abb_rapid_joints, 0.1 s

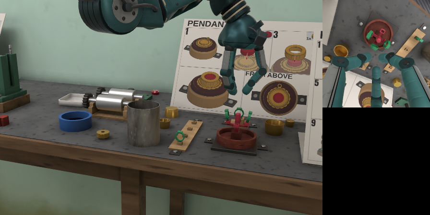R joints 16 22 87 -33 -86 -127, 506 -181 131, 0 0 -100, -28 96 0, 21, tips 0 -20 152, 12 7 152, -20 12 153. Torso joints 795. Base. Camera -237 -468 317, 80 53 -29, 56 -83 1
MoveAbsJ [15.5,22.4,87.0,-33.3,-86.2,-126.5], vmax, fine, tool0;
g_MoveTo 21.4;
Set_thumb [0.0,-19.5,152.3];
Set_index [12.1,7.0,152.5];
Set_middle [-20.3,11.7,152.7];
Set_torso [794.9];
Set_base [0.0,0.0,0.0];

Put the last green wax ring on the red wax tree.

MoveAbsJ [14.5,19.0,92.1,-33.6,-88.1,-126.6], vmax, fine, tool0;
g_MoveTo 22.0;
Set_thumb [0.0,-19.6,152.3];
Set_index [17.1,10.0,152.4];
Set_middle [-16.3,9.7,152.7];
Set_base [0.2,0.0,0.0];
